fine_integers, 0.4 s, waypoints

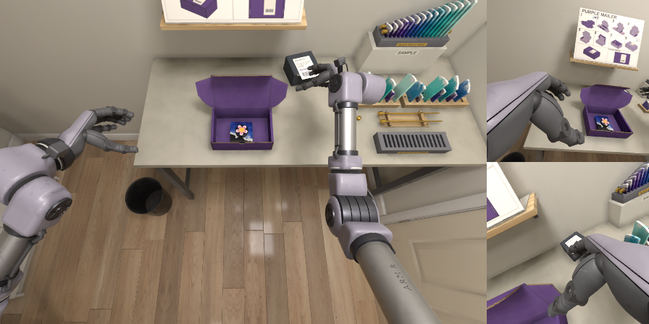R 739 -208 1072, 28 74 -61, 84 -50 -23, 96, tips 15 -12 123, 26 105 124, 5 106 126, -16 106 122, -39 101 104. L 476 274 1189, 24 -66 -71, -95 -30 -4, 76, tips 15 -1 125, 25 -92 126, 5 -92 126, -15 -93 122, -37 -91 108. Base. Head 0 69. Camera 216 0 1661, 36 0 -93, 0 -100 0
73940,-20790,107245,-21299,-10574,-8537,9600,1534,-1175,12269,2591,10527,12428,500,10646,12564,-1607,10592,12206,-3945,10077,10389,47615,27401,118904,20666,-15428,8827,7590,1502,-101,12466,2458,-9168,12587,500,-9215,12554,-1488,-9266,12159,-3740,-9144,10822,0,0,0,-6,12007

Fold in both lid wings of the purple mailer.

73816,-20699,106383,-21299,-10573,-8536,7834,1540,457,12505,2477,9187,12563,500,9695,12564,-1504,9655,12207,-3746,9281,10787,50106,26983,117454,20759,-15050,8774,6211,1503,-925,12465,2357,-8357,12587,500,-8292,12555,-1384,-8324,12158,-3533,-8208,10935,18,4,-1,-3,12006
